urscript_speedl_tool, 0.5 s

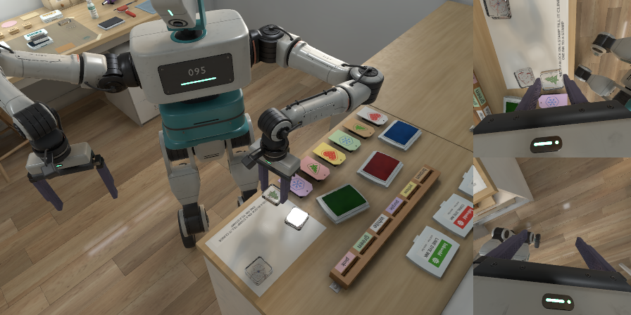R -436 668 515, 0 100 0, -98 0 -22, 128. L 48 773 586, 0 100 1, -74 -1 67, 57. Base. Camera 834, -6 73 69, 100 8 0

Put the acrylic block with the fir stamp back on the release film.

speedl(in_tool([0.000, 0.000, 0.000, 0.00, 0.00, 0.00]), a=5) # right
rq_move(0) # right
speedl(in_tool([0.023, 0.003, 0.069, 0.01, -0.01, -0.06]), a=5) # left
rq_move(162) # left
set_base([0.000, 0.000, 0.000])
